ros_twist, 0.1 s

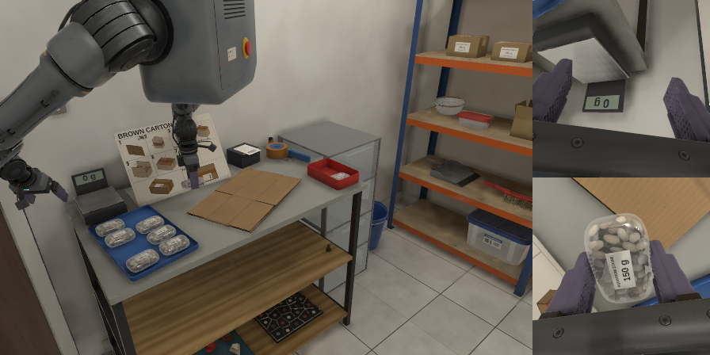R 231 -302 98, 0 0 -100, -60 80 0, 55. L 586 10 163, 18 -55 -82, 95 31 0, 94. Base. Camera -379 809 714, 25 -86 -44, -96 -26 -3

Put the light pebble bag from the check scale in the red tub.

right_twist: {linear: {x: -0.227, y: -0.166, z: -0.006}, angular: {x: -0.01, y: 0.01, z: 0.04}}
right_gripper: {position: 0.040}
left_twist: {linear: {x: 0.000, y: 0.000, z: 0.000}, angular: {x: 0.00, y: 0.00, z: 0.00}}
left_gripper: {position: 0.094}
cmd_vel: {linear: {x: 0.000, y: 0.000}, angular: {z: 0.00}}
